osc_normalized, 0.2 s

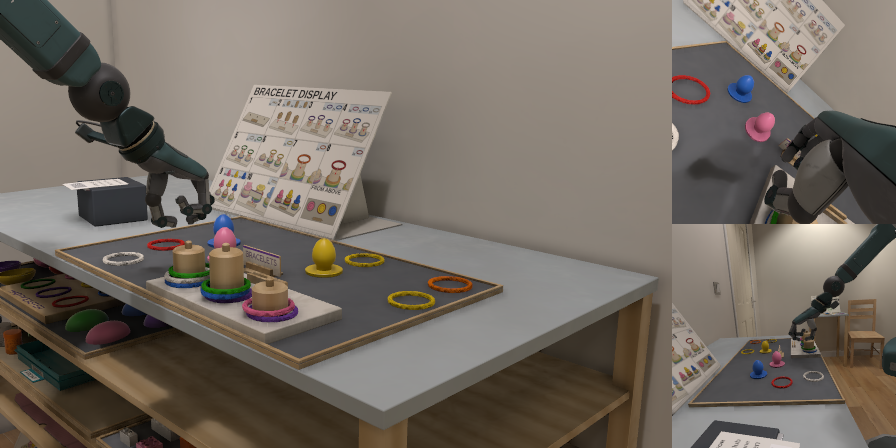R 400 281 883, 1 4 -100, 81 58 3, 6, tips 17 32 106, 18 62 108, 6 43 74. Base. Camera 551 -781 1135, 7 97 -23, 100 -7 0

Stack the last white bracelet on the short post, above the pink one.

[-0.157, 0.204, -0.076, -0.024, -0.009, 0.163, 0.86, 0.000, 0.000, 0.000, 0.000, 0.000, 0.000, 0.000, 0.000, 0.000, 0.000, 0.000, 0.000]
